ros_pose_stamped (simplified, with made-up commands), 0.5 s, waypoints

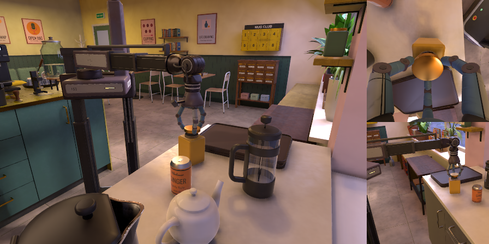R 604 534 154, 0 0 -100, -100 -4 0, 62, tips 0 -40 146, 33 19 146, -34 19 146. Camera 1428 404 464, -94 11 -33, 12 99 -1
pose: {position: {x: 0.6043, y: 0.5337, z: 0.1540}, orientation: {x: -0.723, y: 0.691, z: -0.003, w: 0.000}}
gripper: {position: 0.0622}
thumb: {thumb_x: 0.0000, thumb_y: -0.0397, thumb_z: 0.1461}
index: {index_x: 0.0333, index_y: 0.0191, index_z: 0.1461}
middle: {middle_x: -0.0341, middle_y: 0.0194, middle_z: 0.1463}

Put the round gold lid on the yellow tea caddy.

pose: {position: {x: 0.6042, y: 0.5339, z: 0.1309}, orientation: {x: -0.723, y: 0.691, z: -0.003, w: 0.000}}
gripper: {position: 0.0474}
thumb: {thumb_x: 0.0000, thumb_y: -0.0319, thumb_z: 0.1446}
index: {index_x: 0.0232, index_y: 0.0136, index_z: 0.1439}
middle: {middle_x: -0.0232, middle_y: 0.0128, middle_z: 0.1438}
